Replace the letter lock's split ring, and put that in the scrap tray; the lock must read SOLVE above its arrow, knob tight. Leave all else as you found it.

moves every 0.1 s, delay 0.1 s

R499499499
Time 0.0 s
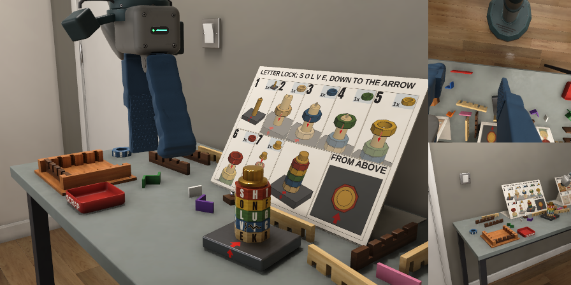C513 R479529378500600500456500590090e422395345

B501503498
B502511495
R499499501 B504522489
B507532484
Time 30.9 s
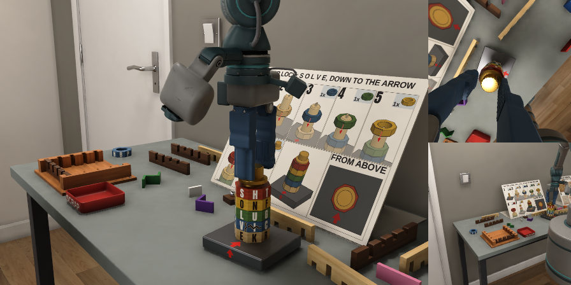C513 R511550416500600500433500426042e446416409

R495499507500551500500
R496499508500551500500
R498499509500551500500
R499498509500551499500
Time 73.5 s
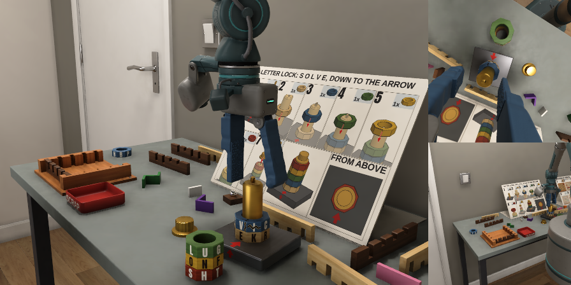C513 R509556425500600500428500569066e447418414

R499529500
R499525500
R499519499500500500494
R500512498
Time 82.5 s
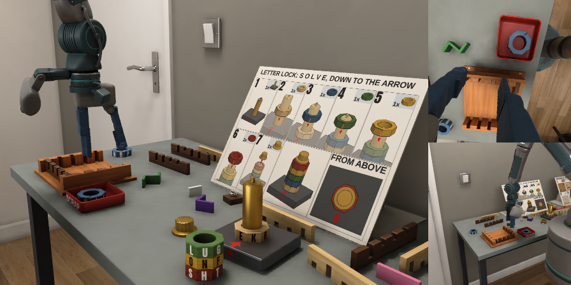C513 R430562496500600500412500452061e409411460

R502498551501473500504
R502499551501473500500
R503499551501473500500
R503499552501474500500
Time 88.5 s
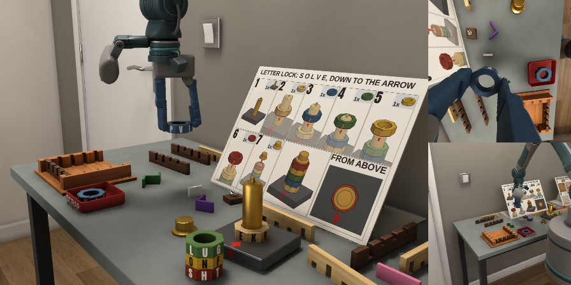C513 R475546483499600500401499484053e425410445

R526498452499520499500
R526498452500520499500
R526499452500520499500
R527499452499520500500
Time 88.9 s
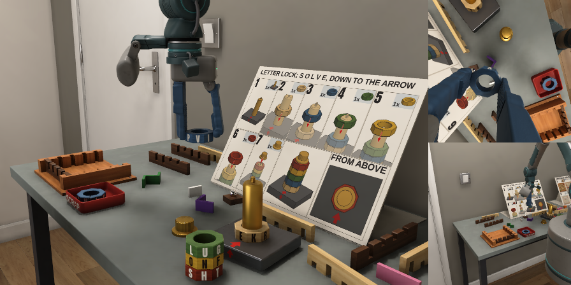C513 R487546463500600501401500514053e431409435

R527499453499521500500
R527498453499521499500
R526498453499520499500
R526499453500520499500
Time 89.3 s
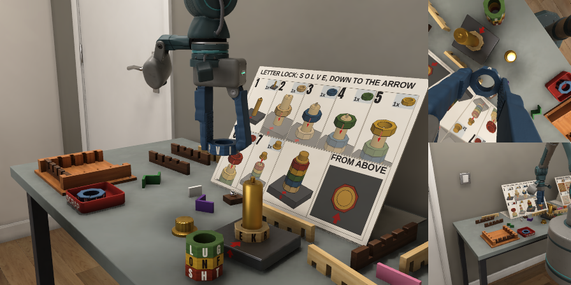C513 R499546442500600500410500544053e437411424

R525501455500519499500
R519503465499516500500
R512505478499512500500
R506503490499507499500
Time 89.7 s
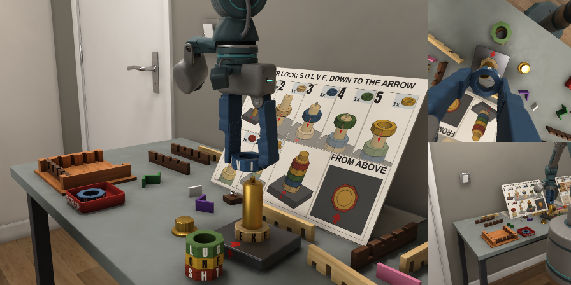C513 R508547425499600500425499566053e442414414

R501500497
hold
hold
hold
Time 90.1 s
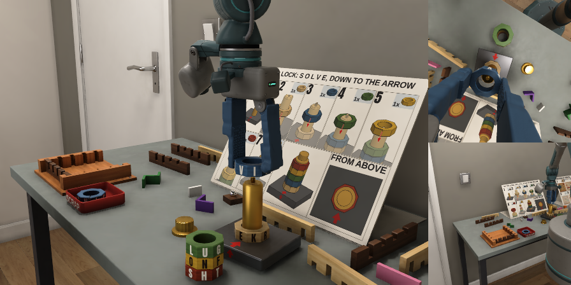C513 R509548424500600500428500569053e444415413

hold
R499505500
R499511500500499500500
R499513500
R499512500
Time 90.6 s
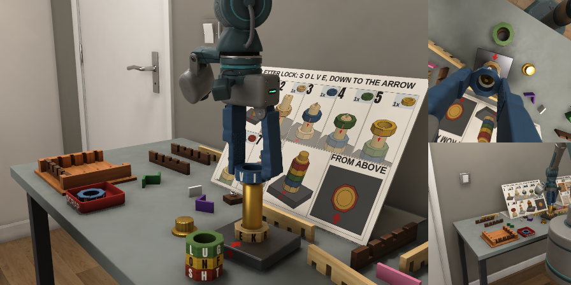C513 R509551424500600500427500569053e445416414

R499515500
R499519500
R499523500
R499525500
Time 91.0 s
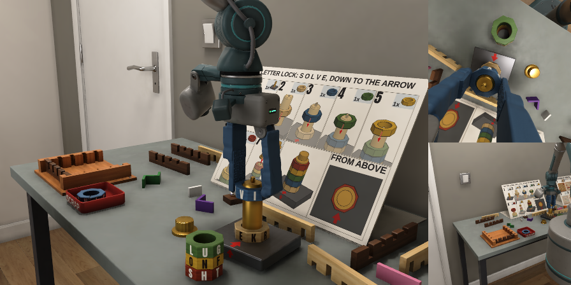C513 R510559424500600500427500569053e449420414

R499523500
R498520500
R499514500
R499508500
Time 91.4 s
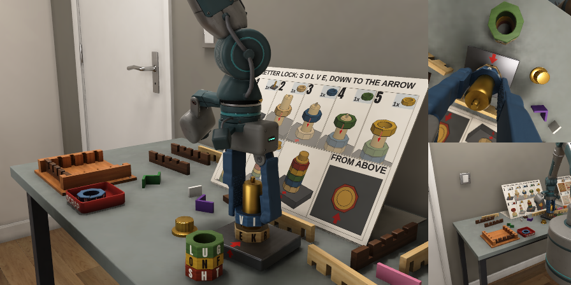C513 R509569424500600500427500569053e454427415

R499503500
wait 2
R499500500500500500515
R499500500500500500511
hold
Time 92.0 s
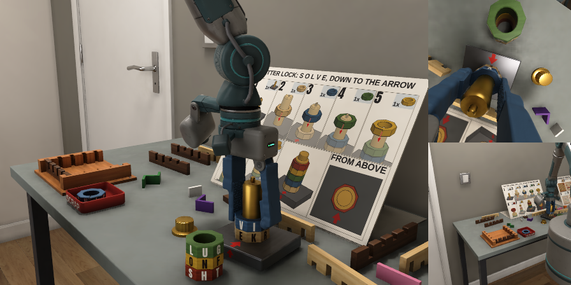C513 R509570424500600500427500569053e455428415

hold
R499499500
hold
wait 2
R498497501
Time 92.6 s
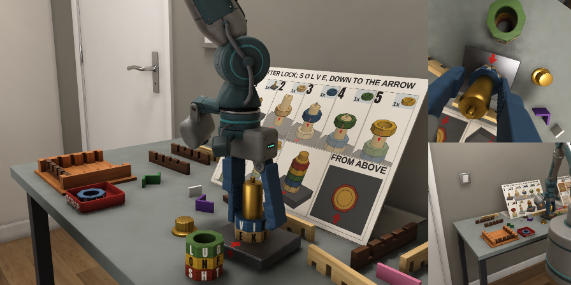C513 R509571424500600500427500569064e455428415

R497494502
R498486501
R498477500500500500504
R499465500
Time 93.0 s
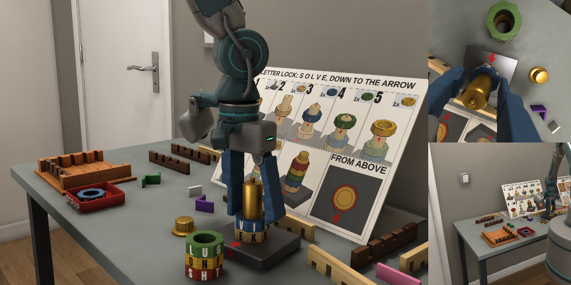C513 R509567424500600500427500569064e453426415

R498456499
R495452496
R490457490
R479481480
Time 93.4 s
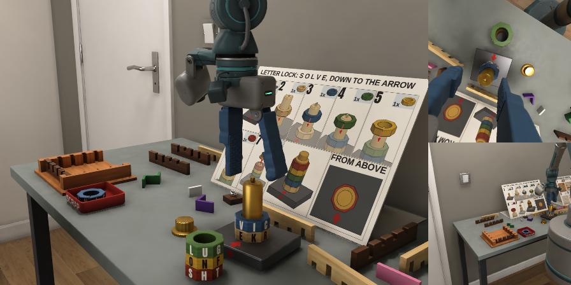C513 R508549423501600500427500569068e445416414

R470506471
R467521468500500501503
R469523470
R476521478
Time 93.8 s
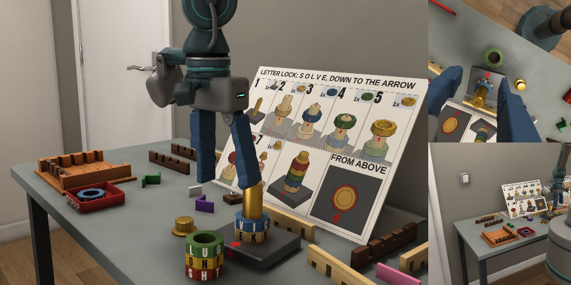C513 R495552411500600500427500569068e439410408

R484516486
R492509494500500500495
hold
hold
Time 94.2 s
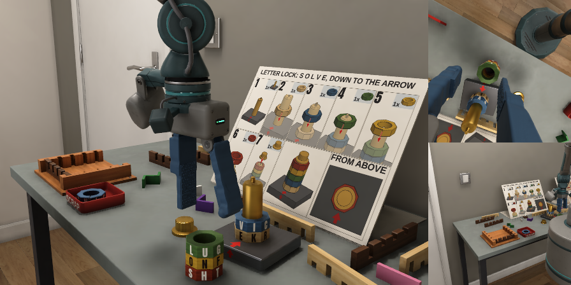C513 R490558406500600500427500569066e441411404

hold
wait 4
R498499501
hold
hold
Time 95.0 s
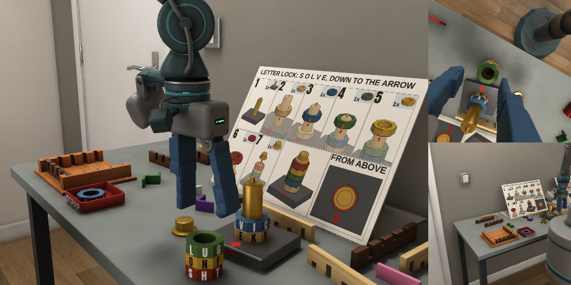C513 R490558406500600500427500569066e441411404

hold
R499511500
R500524500499501500500
R500529500
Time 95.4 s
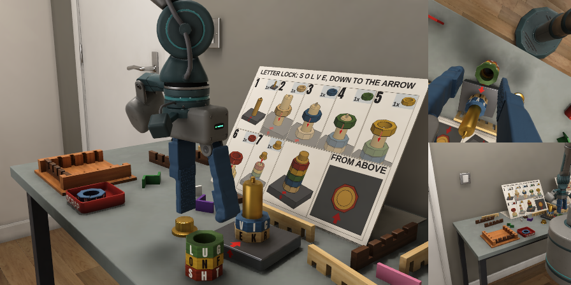C513 R490561406500600500427500569066e442412404

R500526500500500499494
R500516499
R501507498
R500501498500500500500
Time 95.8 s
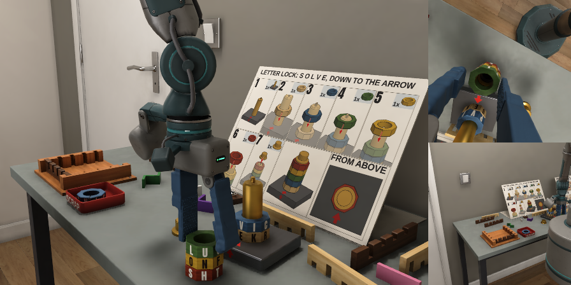C513 R490571406500600500428500569060e449420405

hold
hold
R500499501500500500484
hold
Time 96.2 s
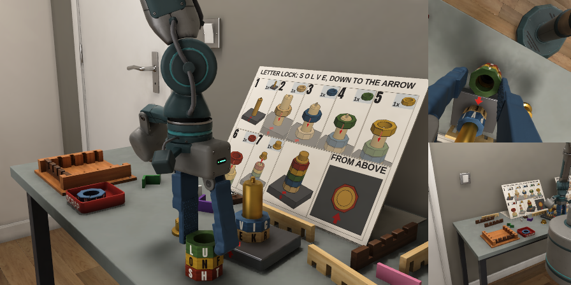C513 R491571406500600500428500569056e450421404

hold
hold
R498497500
R498490500
R499482500
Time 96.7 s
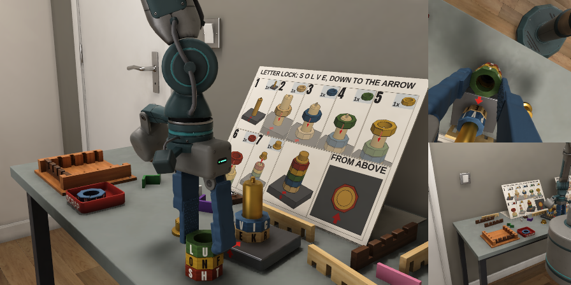C513 R491571406500600500428500569053e450420404

R499480500
R499483500
R499490500
hold
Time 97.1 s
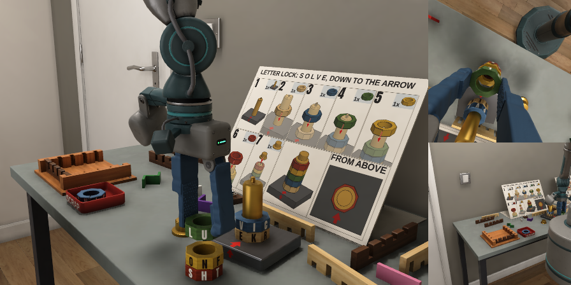C513 R491564406500600500428500569053e445416404

hold
hold
R499488500
R499476501
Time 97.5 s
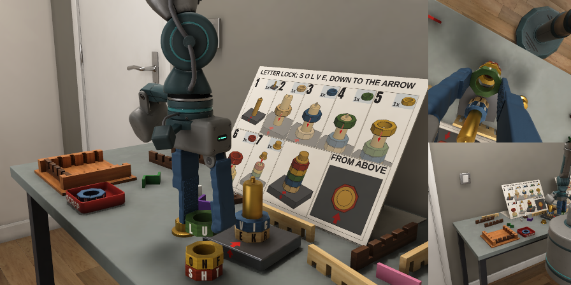C513 R491563406500600500428500569053e445415404

R502465504
R508462509
R519469519
R527482528
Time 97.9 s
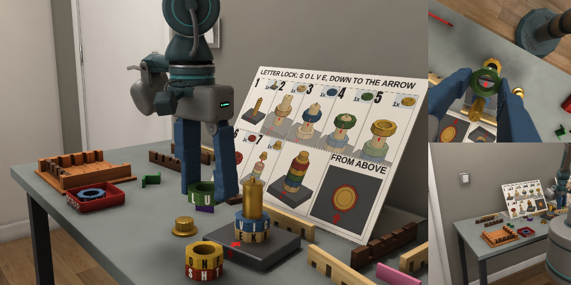C513 R492551408500600500428500569053e437408405

R531493532
R530499531
R523502523
R514504515
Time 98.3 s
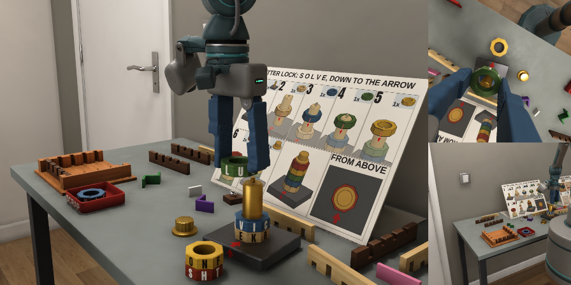C513 R505546420499600499428500569053e441412411

R505503507
hold
R499499499
hold
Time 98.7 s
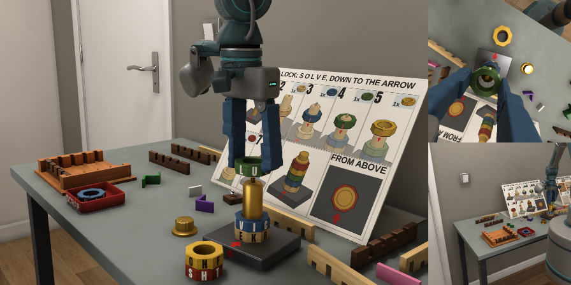C513 R509548424500600500428500569053e444415413

hold
hold
R499505500500501499500
R499511500
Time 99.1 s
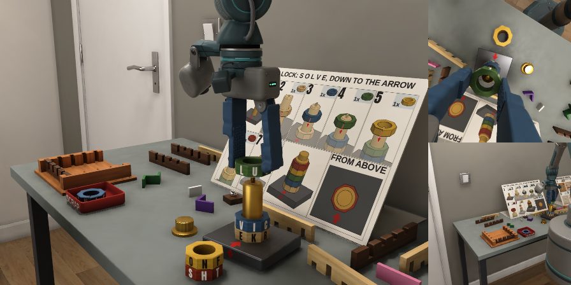C513 R509548424500600500428500569053e444415413

R499513500
R499513500
R499517500
R498522500
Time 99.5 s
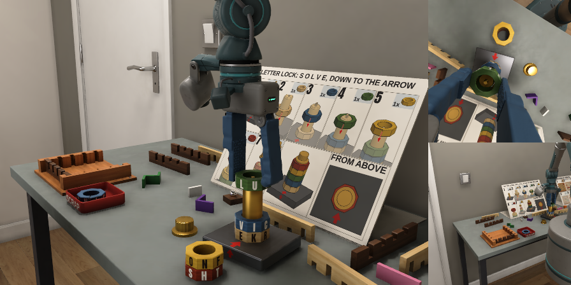C513 R509554424501600500428501570053e446418414

R499524500
R499522500
R499516500
R498509500
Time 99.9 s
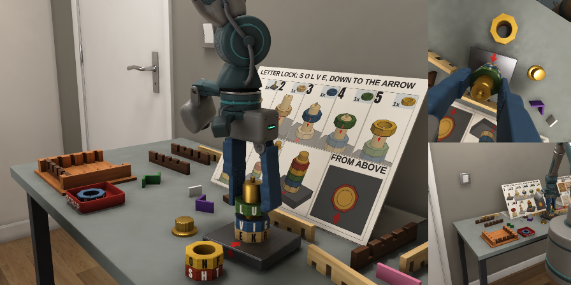C513 R509565424500600500428500570053e451424415

R498503500
hold
hold
R498501500500500500515
R498501500500500500511
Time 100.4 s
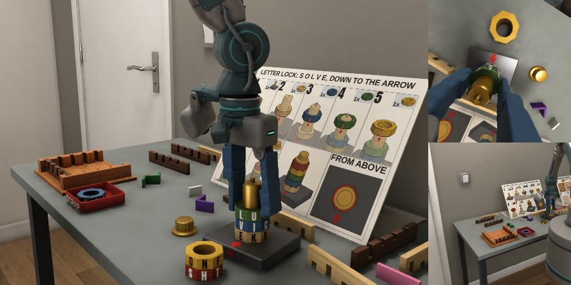C513 R509566424501600500428501570053e452425415

hold
hold
R499498500
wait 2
R498497501
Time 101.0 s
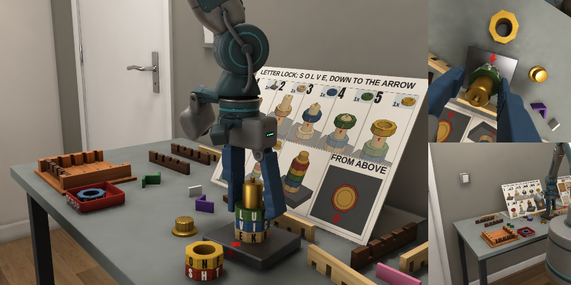C513 R509567424501600500428501570064e453425415

R497494502
R498486501
R499477500500500500505
R499465500
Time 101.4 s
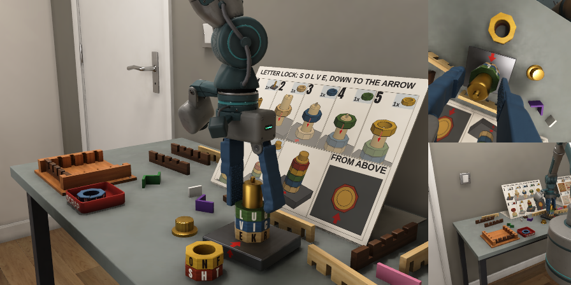C513 R509563425501600500428501570064e451423415

R498457498
R491459492
R482471484500500501505
R475497477
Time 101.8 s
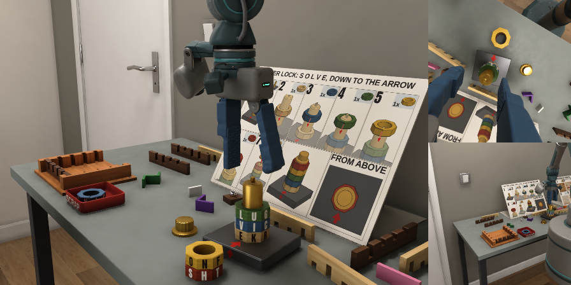C513 R506547422501600500428501570069e442413413

R472520473500500500497
R471532472
R472532474
R478526480500499500500
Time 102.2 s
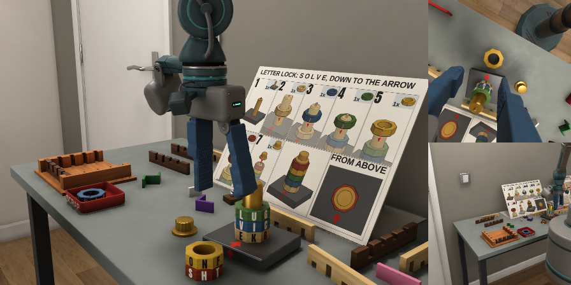C513 R495555411501600500428500570066e441411408

R485518488
R493509495
hold
R499499500
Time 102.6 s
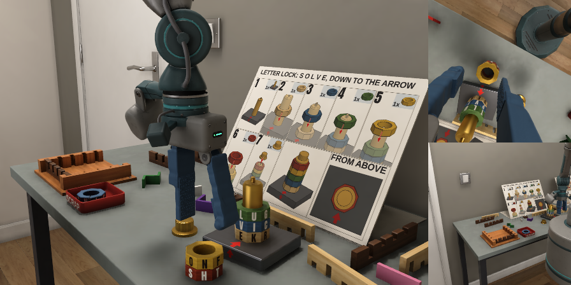C513 R490562406501600500428500569066e444414404

hold
R499501500
R500512500
R500523500500500501500
R500528500
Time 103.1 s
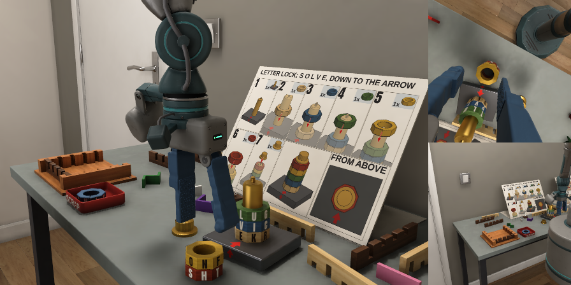C513 R490565406501600500428500569066e445415404

R500526500500500500494
R500517499
R501507498
R500501499500500500504
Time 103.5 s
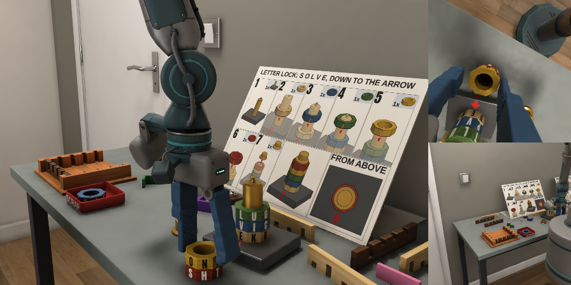C513 R490576406499600500428500569066e452424405

hold
hold
R499499500500500500484
hold
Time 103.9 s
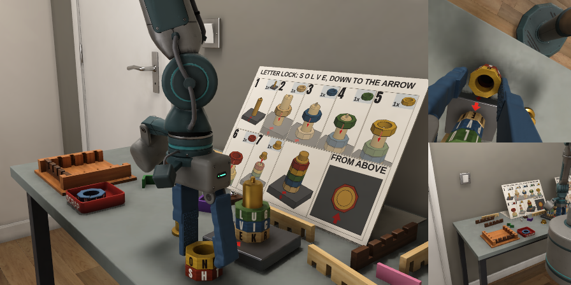C513 R490576406499600500428499569060e453424404

hold
hold
R499497500
R499490500
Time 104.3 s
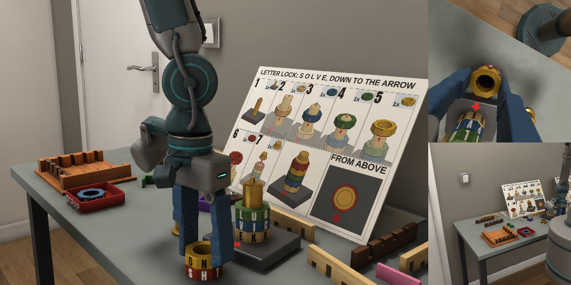C513 R490576406499600500428499569053e453424404

R499482500
R499480500
R499483500
R500489501
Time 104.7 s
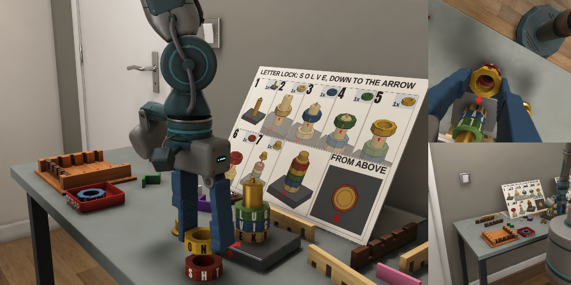C513 R490570406499600500428500569053e449420404

hold
hold
R499499500
R499497500
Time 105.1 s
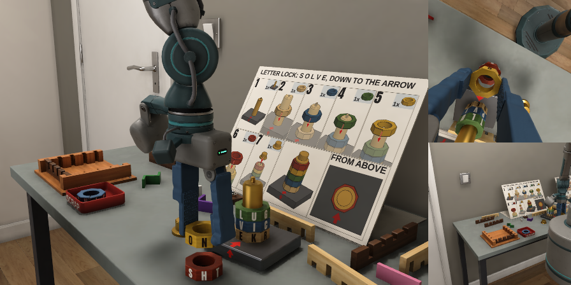C513 R491568406499600500428499569053e448418404

R499487500
R499474500
R500461502
R504454505499500500500
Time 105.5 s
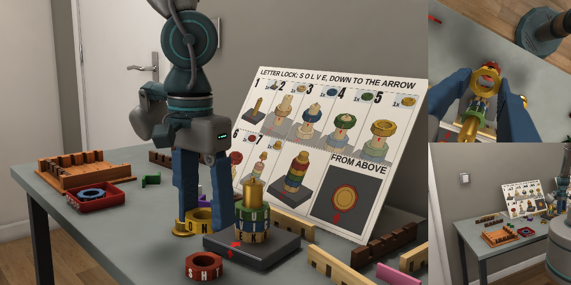C513 R491561406500600500428500569053e445415404

R515461516
R526473526
R533488533
R533497534
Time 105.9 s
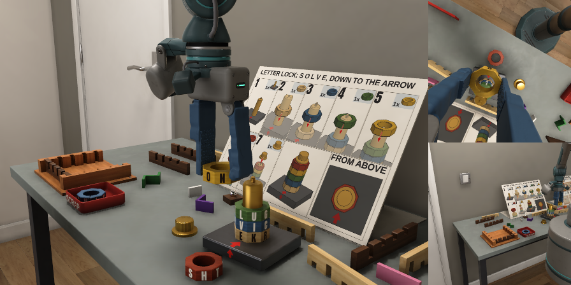C513 R499546414499600499428500569053e438408407

R525503526
R515505517501501499500
R507503508
hold
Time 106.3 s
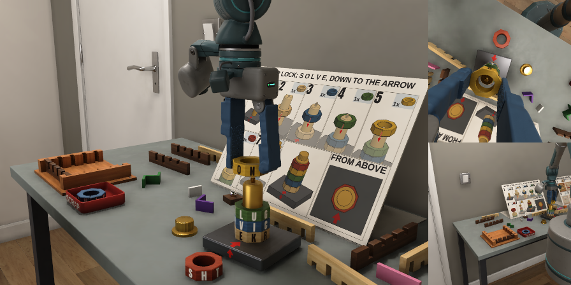C513 R509548424499600500428499570053e444414413

hold
hold
R499505500500500499500
R499511500
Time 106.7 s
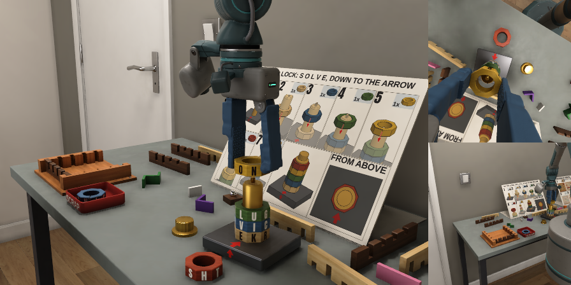C513 R509548424500600500428500570053e444415413

R499513499
R500511499
R499512500
R499513500
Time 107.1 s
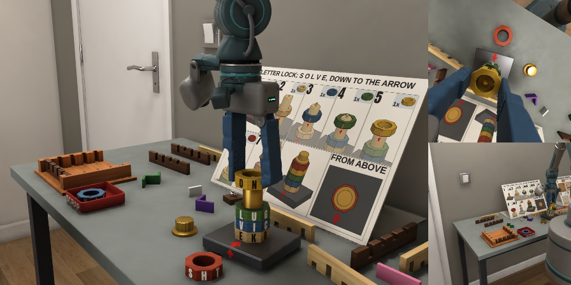C513 R510554424500600500428500570053e446418414

R498514500
R498513500
R498511500
R498508500
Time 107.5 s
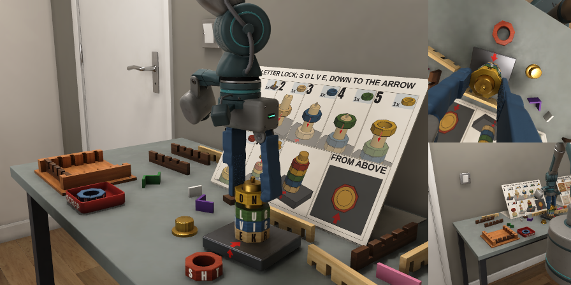C513 R509560424500600500428500570053e449421414

hold
hold
hold
R498499499500500500514
R498500499500500500511
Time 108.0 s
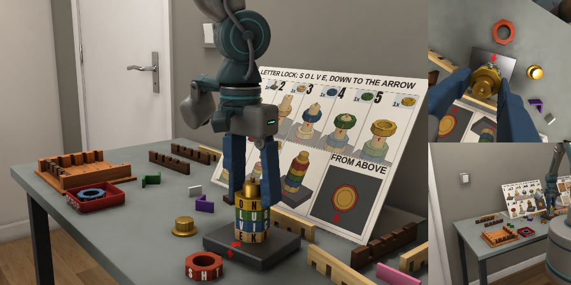C513 R509562424500600500428500570053e450422414

hold
hold
R500498500
hold
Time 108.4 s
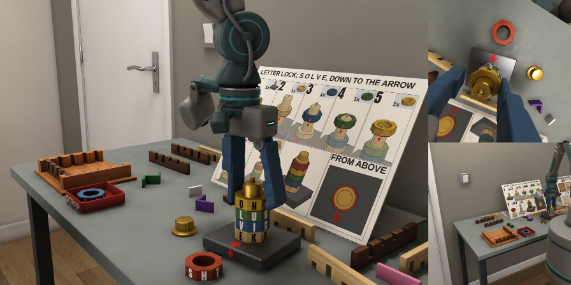C513 R509562424500600500428500570064e451423414

hold
hold
R498497501
R497494502
R497486502
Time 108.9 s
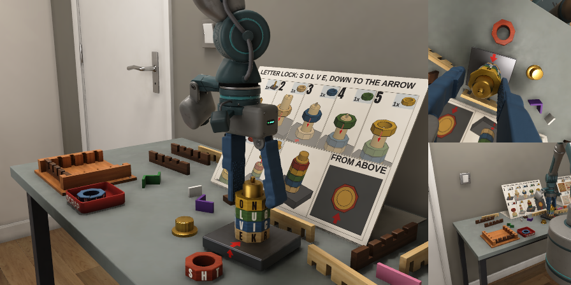C513 R509562424500600500428500570064e450422414

R498478500500500500505
R497467498
R493463494
R482477483500500500497
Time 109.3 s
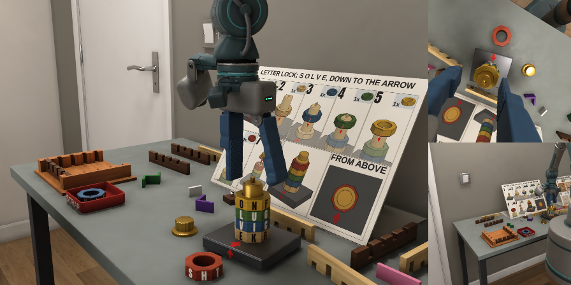C513 R508551424500600500428500570069e446417414

R470498472
R466513468
R467520469
R473529476500499500500
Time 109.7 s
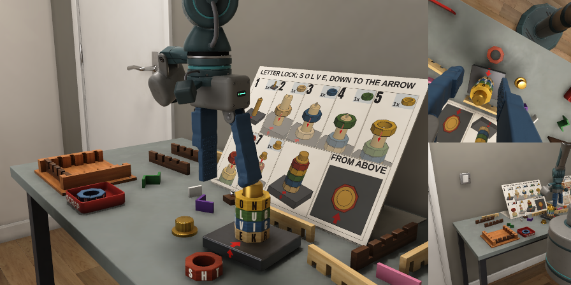C513 R496551412501600500428500570066e439410408

R481535483
R489532491
R495523497
R498510500
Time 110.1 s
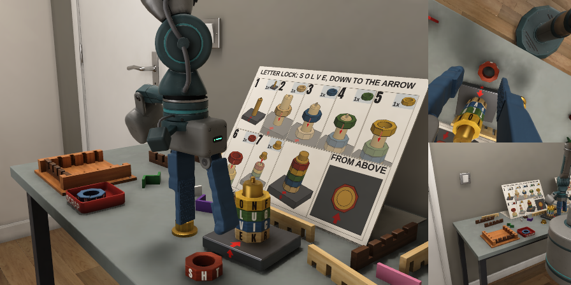C513 R489565406500600500428500569066e445415404

R499502500
hold
hold
R500512501
